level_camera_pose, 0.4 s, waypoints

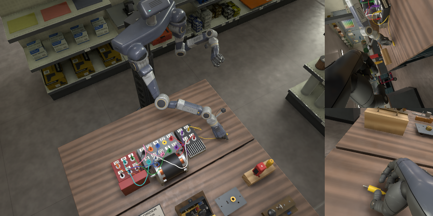R 353 1568 775, 43 89 15, 33 0 -94, 7, tips 18 31 105, 18 64 107, 6 43 73, -10 40 65, -21 39 59. L 364 1364 1243, 69 50 -52, 60 0 80, 14, tips 17 -26 106, 17 -68 108, 6 -43 74, -10 -41 66, -21 -39 59. Base. Camera 1587, -5 84 54, 100 5 0
R588892444543589515533500406007t500500500i500500500m500500500r500500500l500500500 L591841561569550448560500580014t500500500i500500500m500500500r500500500l500500500 B500500500

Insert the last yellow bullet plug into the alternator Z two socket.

R588898444543589515533500406004t500502501i500497500m500500502r500500502l500500501 Ll501500500
